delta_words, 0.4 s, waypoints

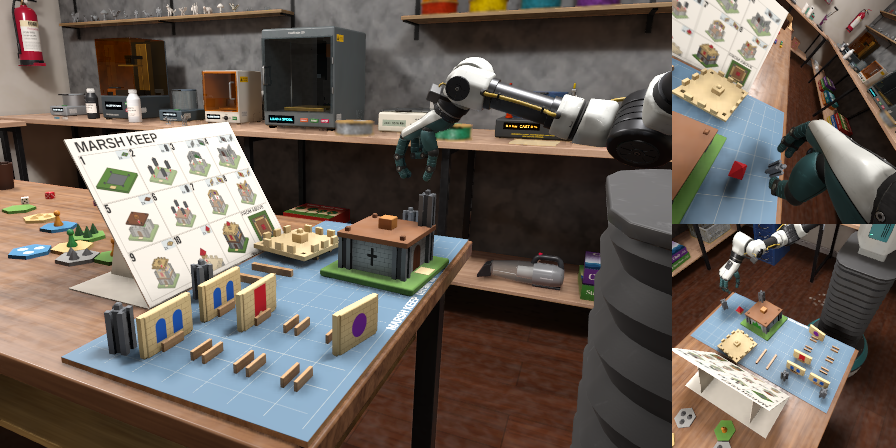R 171 190 1074, -1 100 0, -74 -1 67, 37, tips 15 21 124, 24 73 125, 6 73 125, -10 41 66, -22 39 60. Base. Camera 357, 0 27 96, 100 0 0

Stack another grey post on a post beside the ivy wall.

R down 51 away 65 cw 8 tipright 1 open 1t499499500i500500500m501500500r500500499l500500500 B500500500
